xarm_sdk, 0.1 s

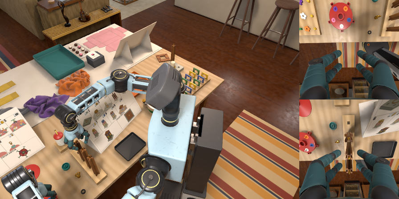R 490 54 256, 0 0 -100, -50 -86 0, 36, tips 19 -26 131, 19 26 131, -19 26 131, -19 -26 131. L 484 348 274, 0 0 -100, -51 -86 0, 35, tips 19 26 131, 19 -26 131, -19 -26 131, -19 26 131. Base. Camera -2 509 1157, 19 -66 -72, -97 -26 -1
right.set_servo_cartesian([490.5, 53.9, 255.8, 179.9, -0.1, -30.2])
right.set_gripper_position(276)
right.move_thumb(18.6, -26.1, 131.2)
right.move_index(18.6, 26.3, 131.3)
right.move_middle(-18.6, 26.2, 131.5)
right.move_ring(-18.6, -25.5, 131.3)
left.set_servo_cartesian([483.6, 348.3, 274.3, 179.9, -0.3, -30.8])
left.set_gripper_position(269)
left.move_thumb(18.6, 26.0, 131.2)
left.move_index(18.6, -25.6, 131.0)
left.move_middle(-18.6, -25.7, 131.1)
left.move_ring(-18.6, 25.6, 130.8)
base.move(0.0, 0.0, 0.0)

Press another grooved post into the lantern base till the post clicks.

right.set_servo_cartesian([491.6, 54.9, 246.4, 180.4, -0.3, -30.3])
right.set_gripper_position(277)
right.move_thumb(18.6, -26.4, 131.0)
right.move_index(18.6, 26.5, 130.8)
right.move_middle(-18.6, 25.6, 131.6)
right.move_ring(-18.6, -25.6, 131.8)
left.set_servo_cartesian([475.0, 369.3, 271.3, 180.0, 0.2, -30.7])
left.set_gripper_position(268)
left.move_thumb(18.6, 26.2, 131.2)
left.move_index(18.6, -26.0, 131.0)
left.move_middle(-18.6, -25.5, 130.9)
left.move_ring(-18.6, 25.6, 131.0)
base.move(-0.1, 0.0, 0.0)
